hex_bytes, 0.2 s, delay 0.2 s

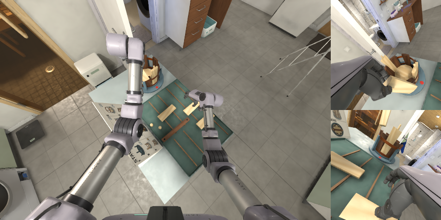R 177 780 371, -11 99 3, -62 -9 78, 65, tips 15 7 124, 24 86 125, 5 86 125, -11 40 66, -27 38 60. L -172 520 472, 4 100 -6, 20 -7 -98, 10, tips 15 -34 124, 21 -59 125, 5 -58 125, -12 -43 56, -28 -40 51. Base. Head 0 69. Camera 856, 0 93 36, 100 0 0

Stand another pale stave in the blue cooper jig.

7ED7DD80981F7E97EE52C8008008008008008008008008008008008008008008007E7768812926680A4BFFF800800800800800800800800800800800800800800800800800800800800
